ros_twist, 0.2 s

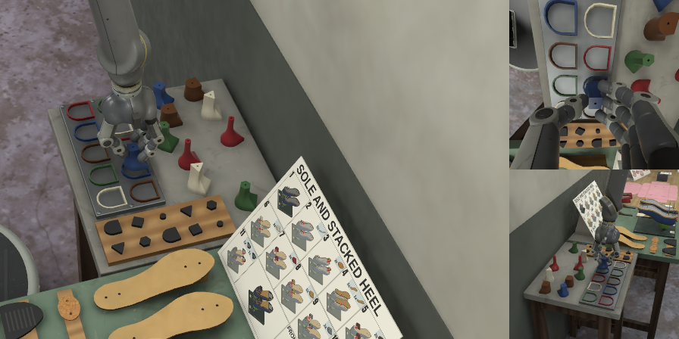R 539 -98 95, 7 1 -100, 98 19 7, 19, tips 0 -21 176, 30 15 177, 0 21 179, -30 13 177. Base. Camera 401 -1342 1437, 22 64 -74, 97 -20 12

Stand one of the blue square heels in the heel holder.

twist: {linear: {x: -0.005, y: -0.001, z: -0.018}, angular: {x: 0.01, y: -0.03, z: -0.06}}
gripper: {position: 0.003}
thumb: {thumb_x: 0.000, thumb_y: 0.000, thumb_z: 0.000}
index: {index_x: 0.000, index_y: 0.000, index_z: 0.000}
middle: {middle_x: 0.000, middle_y: -0.009, middle_z: -0.006}
ring: {ring_x: 0.000, ring_y: 0.000, ring_z: 0.000}
cmd_vel: {linear: {x: 0.000, y: 0.000}, angular: {z: 0.00}}
